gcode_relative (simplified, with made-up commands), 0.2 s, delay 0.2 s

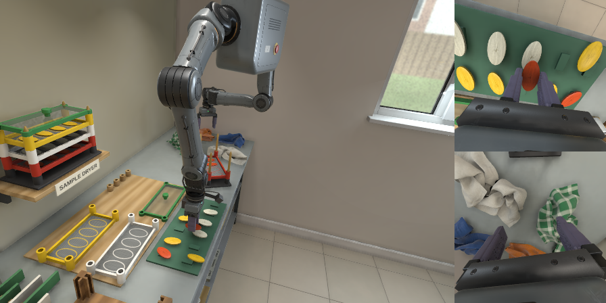R 340 -260 982, 0 0 -100, 57 82 0, 94. L -39 400 859, 0 1 -100, -31 95 1, 31. Base. Camera -461 1052 1546, 39 -81 -43, -87 -48 11

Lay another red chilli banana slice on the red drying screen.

T2 G91 G1 X29.9 Y-37.6 Z8.3 A-0.2 B0.0 C2.5 S30.2
